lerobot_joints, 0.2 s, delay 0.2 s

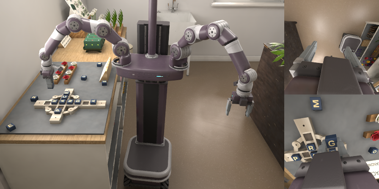R joints 73 40 24 75 -8 38 13, 179 -653 123, -7 -9 -99, -98 -17 8, 35. L joints 43 37 18 80 0 45 -43, 398 502 161, 0 0 -100, 0 -100 0, 94. Torso joints 819. Base. Camera 1452 123 932, -83 -10 -55, -13 99 0
{"right_j1.pos": 73.3, "right_j2.pos": 39.5, "right_j3.pos": 23.6, "right_j4.pos": 75.5, "right_j5.pos": -8.2, "right_j6.pos": 38.0, "right_j7.pos": 13.0, "right_grip.pos": 37, "left_j1.pos": 43.0, "left_j2.pos": 36.9, "left_j3.pos": 18.3, "left_j4.pos": 79.9, "left_j5.pos": 0.0, "left_j6.pos": 45.0, "left_j7.pos": -42.9, "left_grip.pos": 100, "t1.pos": 818.8, "forward.pos": 0.0, "left.pos": 0.0, "turn_left.pos": 0.0}

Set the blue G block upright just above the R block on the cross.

{"right_j1.pos": 73.7, "right_j2.pos": 39.4, "right_j3.pos": 23.6, "right_j4.pos": 75.7, "right_j5.pos": -8.0, "right_j6.pos": 37.8, "right_j7.pos": 12.5, "right_grip.pos": 0, "left_j1.pos": 43.2, "left_j2.pos": 36.4, "left_j3.pos": 18.4, "left_j4.pos": 80.5, "left_j5.pos": 0.1, "left_j6.pos": 44.7, "left_j7.pos": -43.3, "left_grip.pos": 100, "t1.pos": 818.8, "forward.pos": 93.8, "left.pos": 10.9, "turn_left.pos": -2.1}
